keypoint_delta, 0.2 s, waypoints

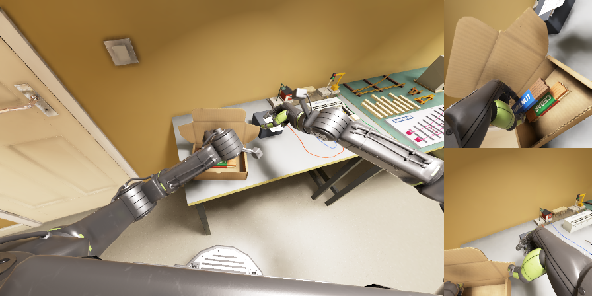R 153 415 442, -67 70 24, 34 0 94, 21, tips 15 22 124, 15 72 126, 7 43 74, -10 40 66, -21 39 59. L -37 516 376, -35 94 3, -5 2 -100, 12, tips 14 -32 124, 15 -73 125, 6 -45 63, -10 -43 56, -22 -42 51. Base. Head 5 52. Camera 618, 0 79 61, 100 0 0

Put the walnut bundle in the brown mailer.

R499499501499502494502502502t500500500i500500500m500500500r500500500l500500500 L508509506503500509501500486t501488496i502513497m500500500r500500501l500500500 B500500500 E498500
